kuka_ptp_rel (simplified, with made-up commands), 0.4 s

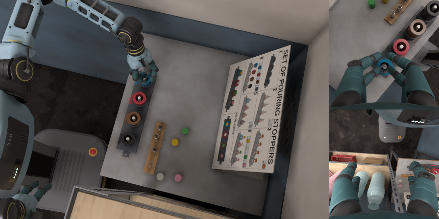R joints 106 42 -54 132 -46 113 -167, 234 -133 348, 0 0 -100, 0 100 0, 112, tips 19 -66 131, 19 66 131, -19 66 131, -19 -66 131. L joints 26 96 -37 113 -72 58 -133, 430 364 108, 24 -35 -90, -82 -58 0, 10, tips 19 13 131, 19 -13 131, -19 -15 132, -19 15 132. Torso joints 686. Base. Camera 573 -37 1295, -5 24 -97, 99 16 -1

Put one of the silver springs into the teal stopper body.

L: PTP_REL {A1 -0.10, A2 -0.01, A3 -0.12, A4 0.02, A5 -0.06, A6 -0.21, A7 -0.04}
L: GRIP(9.9)
L: SET_middle({middle_x 0.0, middle_y 3.4, middle_z -1.2})
L: SET_ring({ring_x 0.0, ring_y -2.6, ring_z -1.5})
